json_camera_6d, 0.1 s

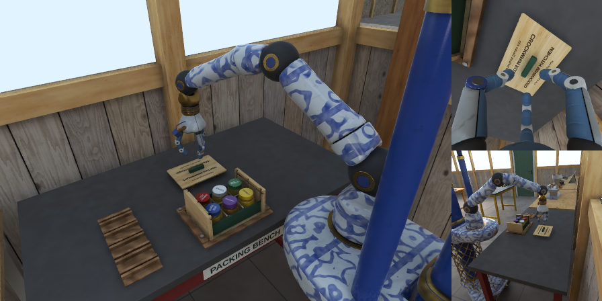R -108 2 1077, 5 86 51, -54 -41 73, 50, tips 0 -33 147, 28 17 147, -29 16 147. Base. Camera 660, -5 -85 -52
{"arm": {"position": [-0.108, 0.002, 1.077], "rotation": [-0.837, 0.314, -0.447, -0.544, -0.408, 0.733], "gripper": 0.050, "thumb": [0.000, -0.033, 0.147], "index": [0.028, 0.017, 0.147], "middle": [-0.029, 0.016, 0.147]}, "base": [0.000, 0.000, 0.000]}

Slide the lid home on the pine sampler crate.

{"arm": {"position": [-0.111, 0.026, 1.102], "rotation": [-0.837, 0.314, -0.447, -0.544, -0.409, 0.732], "gripper": 0.049, "thumb": [0.000, -0.032, 0.146], "index": [0.028, 0.017, 0.147], "middle": [-0.028, 0.016, 0.146]}, "base": [0.000, 0.000, 0.000]}
